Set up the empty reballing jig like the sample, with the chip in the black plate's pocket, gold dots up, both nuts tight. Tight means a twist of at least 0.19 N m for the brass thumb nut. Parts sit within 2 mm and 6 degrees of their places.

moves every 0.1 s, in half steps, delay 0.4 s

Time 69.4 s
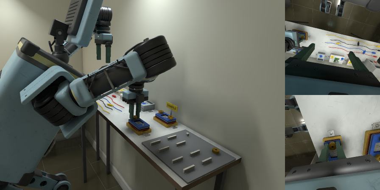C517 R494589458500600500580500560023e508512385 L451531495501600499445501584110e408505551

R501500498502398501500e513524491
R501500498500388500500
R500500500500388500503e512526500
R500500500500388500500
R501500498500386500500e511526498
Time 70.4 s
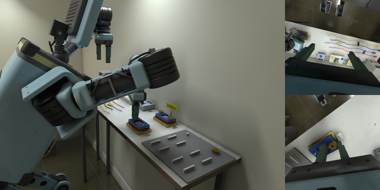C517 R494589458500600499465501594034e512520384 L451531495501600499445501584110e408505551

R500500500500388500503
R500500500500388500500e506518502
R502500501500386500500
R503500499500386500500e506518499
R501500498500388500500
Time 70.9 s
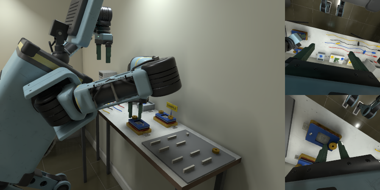C517 R494589458501600499401501515034e514525383 L451531495501600499445501584110e408506551

R500500500500388500500e506518499
R500500500500388500500
R500500500500386500500e504516500
R500500500500386500503
R500500500500388500500e504518500
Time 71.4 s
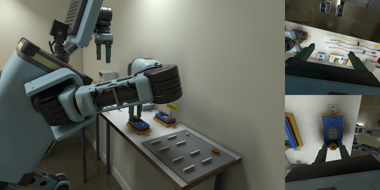C517 R494589458501600500438500421037e515530383 L451531495501600499445501584110e408506551

R500500500500388500500
R500502500500386500500e503516502
R500500500500386500500
R500500500500388500500e503516502
R500500500500412500473
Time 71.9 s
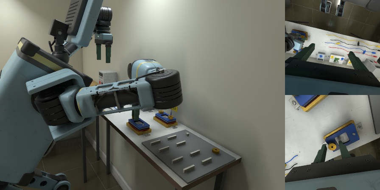C517 R494589458500600500538500407040e516534383 L451531495501600499445501584110e408505551

R500502500500456500500
hold
hold
hold
hold
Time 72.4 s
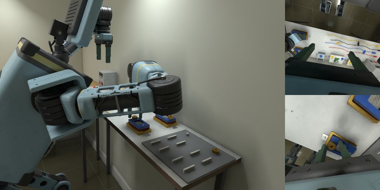C517 R494589458500600500598500481035e517538383 L451531495501600499445501584110e408505551

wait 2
R506500499500550500500
R506500499500600500500e498490496
R506500499500620500500
R506500499500622500500e496484500
R506500499499622497500e498486496
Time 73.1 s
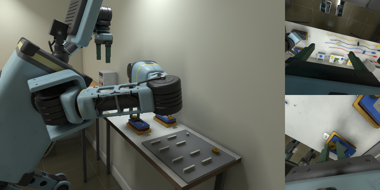C517 R494589458500600500598500483022e517538383 L451531495501600499445501584110e408505551

R506500499499622497500
R506500499498620499500e497484498
R506500499498622499500
R506500499498622499500e496482500
R504500498498622499500
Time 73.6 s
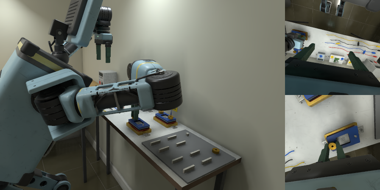C517 R494589458500600500531500405022e517534383 L451531495501600499445501584110e408505551

R504500498498622499500e497486498
R504500498498620499500
R504500498498622499500e494482501
R504500498498622499500
R504500498500622500500e493482500
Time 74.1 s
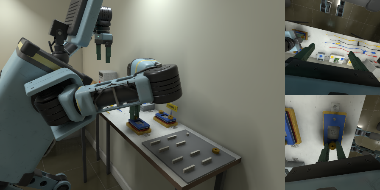C517 R494589458500600500429500430022e515530383 L451531495501600499445501584110e408505551

R504500498500622500500
R503500499500620500500e492478502
R501500498500618500500
R501500498500602500500e494486501
R501500498499584502500
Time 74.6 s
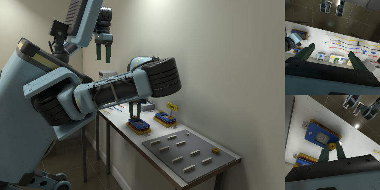C517 R494589458501600500405501532022e514525383 L451531495501600499445501584110e408506551

R501500498499574502500
R501500498500572500500
R501500498500572500500
R501500498500566500500e494490501
R500500500500542500500
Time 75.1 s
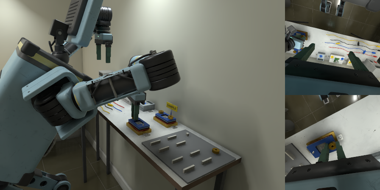C517 R494589458500600500468500595022e512521384 L451531495501600499445501584110e408505551

R500498500500518500500
hold
hold
hold
hold
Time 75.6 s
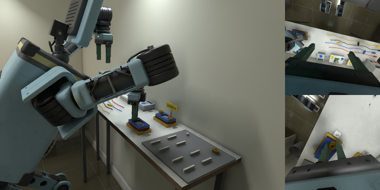C517 R494590458500600500517500598022e511517384 L451531495501600499445501584110e408506551

hold
hold
R500496500500530500500
R500496500500552500500
R500498500500540500500
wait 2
R500498500500506500513
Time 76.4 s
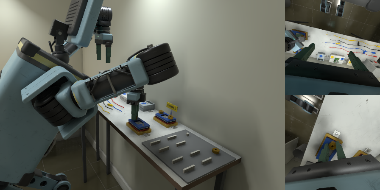C517 R494590458500600500531500595022e510517384 L452531495501600499445501584110e408506551

hold
hold
hold
hold
hold
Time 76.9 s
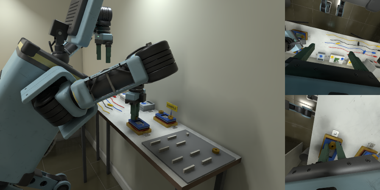C517 R494589458500600500541500591022e509515384 L451531495501600499445501584110e408506551

hold
hold
R500498500
R500486500
R501474498500498500500e498496492
R511468490500492500500e499502483
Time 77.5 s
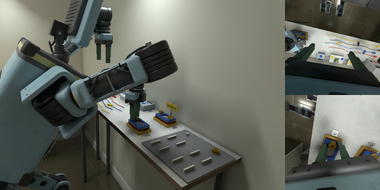C517 R494589458500600500543500590035e509515384 L451531495501600499445501584110e408506551

R525470483500482500500
R551482468500466500500
R572494453500452500500
R586502443498444499500
R591502439498438499500e502542440
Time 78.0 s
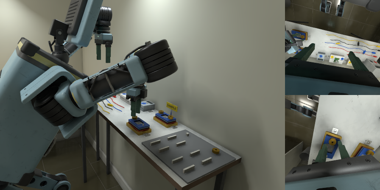C517 R496584457500600500539500592035e509514382 L451531495501600499445501584110e408505551

R593502438498436499500e500542443
R593502438498436499500e498538451
R593502438498436499500
R593502438500436500500
R593500438500436500500
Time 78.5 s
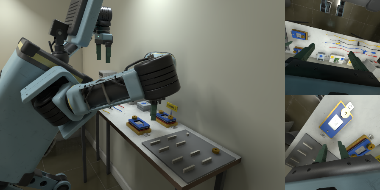C517 R516582443500600500491500600035e509522367 L451531495501600499445501584110e408505551

R593502438498436499500
R592502440498434499500
R592502440498434499500
R592502440498436499500e507518504
R587506444498440499500
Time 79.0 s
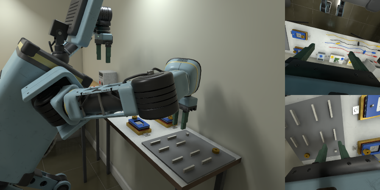C517 R542582426500600500437500578035e508530356 L451531495501600499445501584110e408506551

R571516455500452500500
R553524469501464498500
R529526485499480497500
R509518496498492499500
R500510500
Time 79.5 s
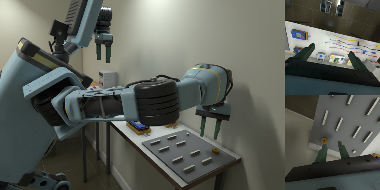C517 R566583410500600499405501531035e509534356 L451531495501600499445501584110e408506551

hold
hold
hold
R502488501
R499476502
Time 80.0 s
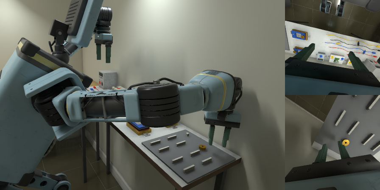C517 R571588407501600499402501518035e511536358 L451531495501600499445501584110e408506551

R487472506
R473476513
R453486522503500499500
R437500529
R441516526
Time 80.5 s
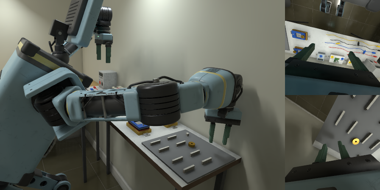C517 R571585407501600499402501519035e510535358 L451531495501600499445501584110e408506551

R457526520502500501500
R476526511
R491518504
hold
R500502500
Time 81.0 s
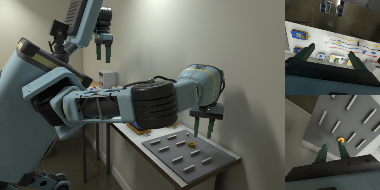C517 R558585413502600500402501519035e508534353 L451531495501600499445501584110e408506551

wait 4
R500502500
hold
hold
hold
R500488500
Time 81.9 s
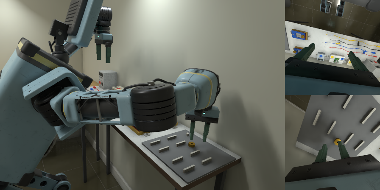C517 R556588414501600501402501519035e507536352 L451531495501600499445501584110e408506551

R500476500500498500500
R498472503500486500500
R492476505500472500500
R487488506500454500500e499502497
R484502506500442500500e500510496
